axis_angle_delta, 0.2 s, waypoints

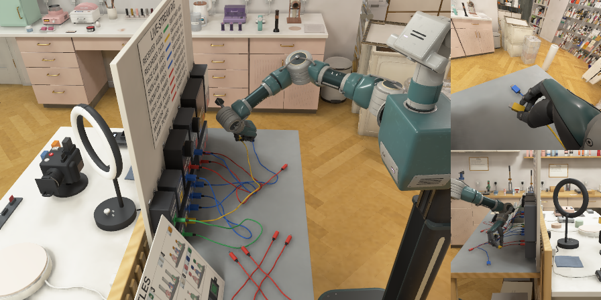R 504 -446 72, 18 -37 -91, -89 -46 1, 9, tips 17 32 126, 22 59 127, 5 53 121, -9 33 68, -20 34 60. Base. Camera 576 896 972, 0 -81 -58, -100 3 -3

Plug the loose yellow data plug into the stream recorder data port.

position: -2.7 3.6 2.4; rotation: 0.01 0.00 1.00 7.0; gripper: 0.0; thumb: -0.3 2.0 -0.7; index: -0.1 -0.8 -0.3; middle: 0.0 -0.9 -0.5; ring: 0.0 0.0 0.0; little: 0.1 0.0 0.0
base: 0.0 0.0 0.0
